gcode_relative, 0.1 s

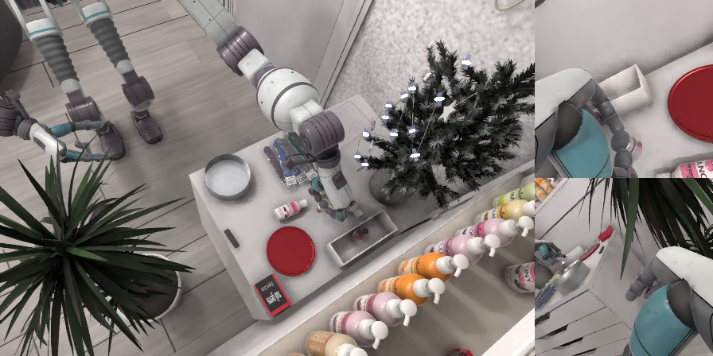R 430 -87 13, 16 92 -35, 98 -17 0, 64, tips 22 0 153, 22 113 156, 8 55 93. L 940 380 66, 0 0 -100, -98 -18 0, 11, tips 24 -35 133, 26 -78 135, 9 -55 79. Camera 1056 7 932, -28 29 -91, 52 85 11

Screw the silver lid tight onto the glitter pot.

T1 G91 G1 X0.1 Y-0.1 Z0.0 A0.0 B0.0 C0.0 S53.6
T1 M100 (thumb) 0.0 3.2 -0.1
T1 M100 (index) 0.0 -3.3 0.3
T2 G91 G1 X-22.5 Y-6.8 Z0.8 A0.3 B-0.1 C3.4 S0.0
